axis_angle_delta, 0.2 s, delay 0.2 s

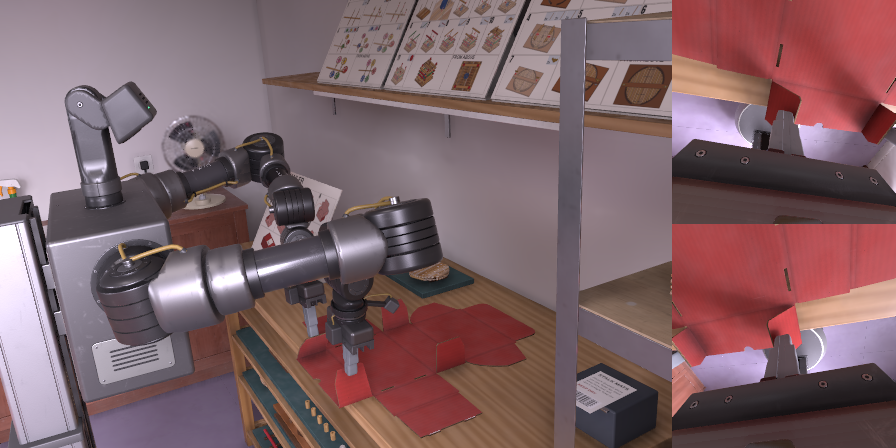R 437 -97 69, 0 14 -99, 5 -99 -14, 0. L 427 92 68, 1 -13 -99, 5 -99 13, 0. Base. Camera 38 -1128 720, 34 89 -30, 92 -38 -9

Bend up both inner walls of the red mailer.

right position: 4.1 -9.4 2.0; rotation: -0.26 -0.96 -0.04 11.5; gripper: 0.0
left position: 3.1 9.8 2.1; rotation: 0.35 -0.93 0.04 11.5
